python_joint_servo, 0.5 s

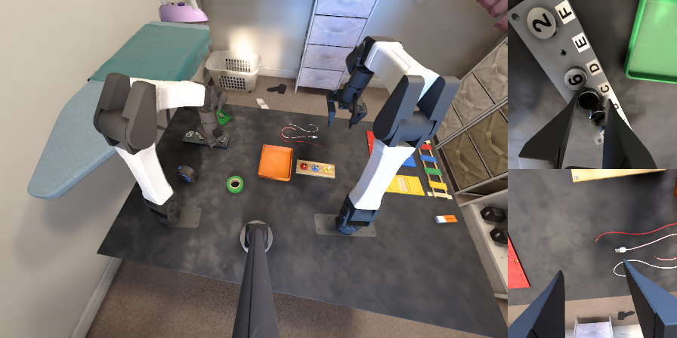R joints 0 25 73 82 90 2, 399 -296 867, 1 1 -100, 3 100 1, 75. L joints 21 15 109 56 92 -115, 401 220 773, 3 3 -100, 70 -72 -1, 37. Camera -94 3 1368, 50 3 -87, 5 -100 0
right.servo_j([0.002, 0.429, 1.276, 1.426, 1.564, 0.036])
right.gripper.move(0.075)
left.servo_j([0.365, 0.260, 1.895, 0.974, 1.611, -2.005])
left.gripper.move(0.037)

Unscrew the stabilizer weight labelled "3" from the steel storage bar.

left.servo_j([0.367, 0.274, 1.878, 0.988, 1.621, -1.886])
left.gripper.move(0.023)
